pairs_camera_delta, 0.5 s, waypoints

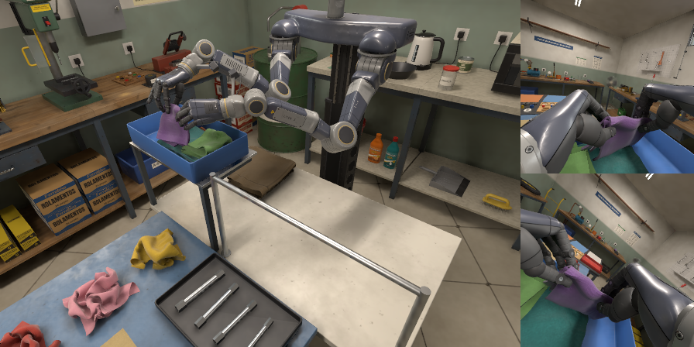R -306 -211 1010, -25 93 26, -62 5 -78, 6, tips 16 28 125, 26 48 125, 3 51 126, -13 49 122, -28 88 110. L -245 -180 963, -76 20 61, 62 -5 79, 6, tips 14 -33 125, 16 -54 126, 4 -53 127, -13 -49 123, -28 -49 109. Base. Camera 845, -5 -81 -58

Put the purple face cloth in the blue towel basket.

R: position x=+4 y=-1 z=+5 rotation rx=-0.3 ry=-0.2 rz=+0.3 grip=-6 thumb thumb_x=+2 thumb_y=+31 thumb_z=-12 index index_x=-6 index_y=-12 index_z=-5 middle middle_x=+2 middle_y=-8 middle_z=-4 ring ring_x=+0 ring_y=-1 ring_z=-1 little little_x=+0 little_y=+1 little_z=+0 | L: position x=+4 y=-1 z=+4 rotation rx=-0.6 ry=+0.0 rz=+0.1 grip=-6 thumb thumb_x=+4 thumb_y=-30 thumb_z=-12 index index_x=+4 index_y=+19 index_z=-7 middle middle_x=+1 middle_y=+12 middle_z=-6 ring ring_x=+1 ring_y=+2 ring_z=-1 | base forward=+0 left=+0 turn_left=+0.0
